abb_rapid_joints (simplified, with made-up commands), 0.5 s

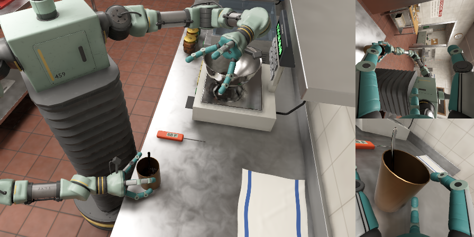R joints 51 31 -94 95 -113 -9 -99, 476 73 69, 33 92 -21, 94 -34 0, 120, tips 0 -115 124, 39 23 147, -38 22 147. L joints 53 78 -33 92 -56 92 -68, 441 334 441, 18 -95 -25, 44 -15 89, 142, tips 0 82 147, 71 -41 147, -71 -41 147. Torso joints 498. Camera 896 -75 912, -55 36 -76, 55 84 0
T_ROB_R: MoveAbsJ [50.6,31.2,-94.4,94.8,-113.3,-9.4,-99.4], v10, fine, tool0;
T_ROB_R: g_MoveTo 120.4;
T_ROB_R: Set_thumb [0.0,-115.5,124.4];
T_ROB_R: Set_index [38.8,22.8,146.8];
T_ROB_R: Set_middle [-38.3,22.2,146.7];
T_ROB_L: MoveAbsJ [53.2,77.7,-33.0,92.2,-55.5,91.7,-67.9], v10, fine, tool0;
T_ROB_L: g_MoveTo 142.1;
T_ROB_L: Set_thumb [0.0,82.0,146.8];
T_ROB_L: Set_index [71.2,-41.3,146.5];
T_ROB_L: Set_middle [-71.1,-40.8,146.9];
Set_torso [498.0];

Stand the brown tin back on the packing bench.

T_ROB_R: MoveAbsJ [50.7,32.7,-94.9,96.2,-113.4,-9.8,-99.0], v20, fine, tool0;
T_ROB_R: Set_thumb [0.0,-114.8,125.0];
T_ROB_R: Set_index [38.5,22.8,147.0];
T_ROB_R: Set_middle [-38.1,22.0,146.7];
T_ROB_L: g_MoveTo 141.8;
T_ROB_L: Set_thumb [0.0,82.0,146.9];
T_ROB_L: Set_index [71.3,-41.1,146.8];
T_ROB_L: Set_middle [-71.1,-40.7,147.0];
